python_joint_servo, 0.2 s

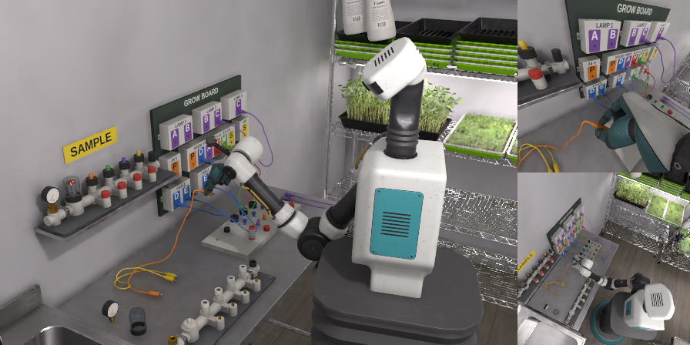R joints 27 6 110 -18 -95 69, 547 -321 250, 48 20 -86, 38 -92 0, 0, tips 16 36 124, 16 56 125, 6 45 62, -10 43 56, -22 42 51. Torso joints 430. Base. Camera -1 1101 975, 24 -88 -40, -97 -26 0
arm.servo_j([0.476, 0.107, 1.912, -0.306, -1.661, 1.206])
arm.gripper.move(0.000)
arm.move_thumb(0.016, 0.036, 0.124)
arm.move_index(0.016, 0.056, 0.125)
arm.move_middle(0.006, 0.045, 0.062)
arm.move_ring(-0.010, 0.043, 0.056)
arm.move_little(-0.022, 0.042, 0.051)
torso.move(0.430)
base.move(0.000, 0.000, 0.000)

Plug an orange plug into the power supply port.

arm.servo_j([0.450, 0.203, 1.856, -0.268, -1.672, 1.266])
arm.move_thumb(0.019, 0.058, 0.115)
arm.move_index(0.020, 0.036, 0.116)
arm.move_ring(-0.010, 0.044, 0.056)
arm.move_little(-0.021, 0.041, 0.051)
